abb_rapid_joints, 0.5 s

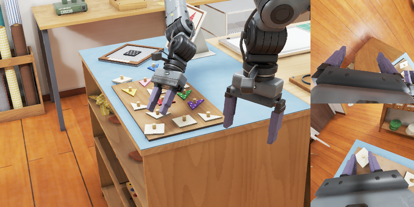R joints 43 18 -102 80 8 -36 -111, 474 61 71, 59 42 -68, 58 -82 0, 36. L joints 16 73 -35 102 -67 -21 -42, 387 455 179, 13 -2 -99, 55 -83 9, 94. Torso joints 666. Base. Camera 815 1188 653, -26 -86 -43, -95 32 -7
T_ROB_R: MoveAbsJ [43.2,18.2,-102.4,79.6,8.1,-36.5,-110.7], vmax, fine, tool0;
T_ROB_R: g_MoveTo 35.8;
T_ROB_L: MoveAbsJ [15.5,72.5,-35.5,101.7,-66.7,-21.0,-42.1], vmax, fine, tool0;
T_ROB_L: g_MoveTo 94.0;
Set_torso [665.8];
Set_base [0.0,0.0,0.0];

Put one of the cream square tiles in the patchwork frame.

T_ROB_R: MoveAbsJ [41.8,12.7,-102.4,68.6,7.9,-31.1,-109.8], vmax, fine, tool0;
Set_base [-0.1,-0.1,0.0];
